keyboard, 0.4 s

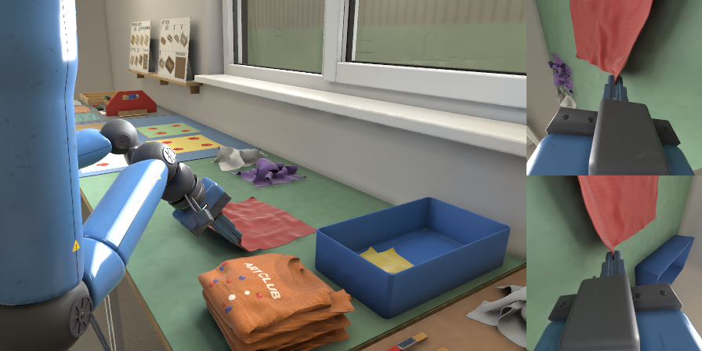R -60 373 749, 55 76 35, 64 -65 41, 2. L -182 373 942, 55 76 35, -64 65 -41, 2. Base. Camera 1209, 0 32 95, 100 0 0

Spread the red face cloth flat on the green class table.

R> a28 f9 s17 k1 j1 L> a28 f10 s17 k1 x2
